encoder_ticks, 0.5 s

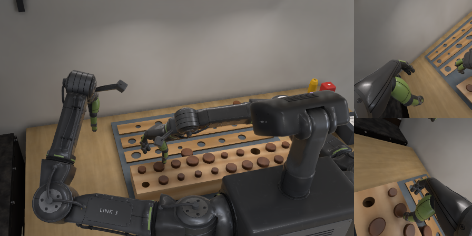R joints 92 -8 -90 80 -121 67 -121, 471 215 116, 3 2 -100, 82 58 4, 61, tips 15 7 125, 24 83 126, 6 83 125, -10 40 66, -21 39 59. L joints 88 69 -53 96 79 -88 18, 503 396 279, 3 0 -100, -100 9 -3, 71, tips 15 -4 124, 23 -89 125, 6 -90 125, -10 -40 66, -22 -39 59. Torso joints 401. Base. Camera -486 434 1035, 75 -23 -61, -27 -96 3
3094,1962,1021,2956,670,2810,673,61,15,7,125,24,83,126,6,83,125,-10,40,66,-21,39,59,3045,2834,1445,3141,2950,1047,2254,71,15,-4,124,23,-89,125,6,-90,125,-10,-40,66,-22,-39,59,401,0,0,2048

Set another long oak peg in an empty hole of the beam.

3055,2189,1063,3047,833,2696,277,60,15,9,125,24,84,126,6,84,125,-10,40,66,-21,39,59,3042,2839,1445,3145,2951,1050,2254,71,15,-4,124,23,-90,125,6,-90,125,-10,-40,66,-22,-39,59,403,0,0,2048
